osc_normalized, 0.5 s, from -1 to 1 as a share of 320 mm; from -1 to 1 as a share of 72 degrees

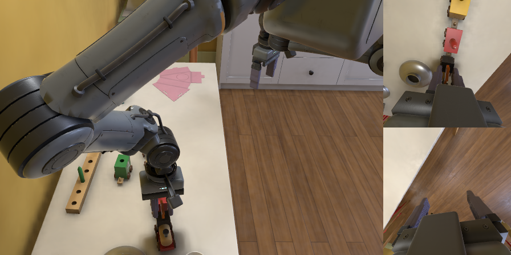R 267 -287 165, 0 0 -100, 0 -100 0, 94. L 188 293 89, 0 0 -100, -62 -79 0, 26. Base. Camera -202 679 800, 48 -60 -64, -77 -64 2

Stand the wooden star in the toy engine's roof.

[0.000, 0.000, 0.000, 0.000, 0.000, 0.000, -1.00, 0.000, 0.000, 0.096, 0.000, 0.000, 0.000, 0.45, 0.000, 0.000, 0.000]
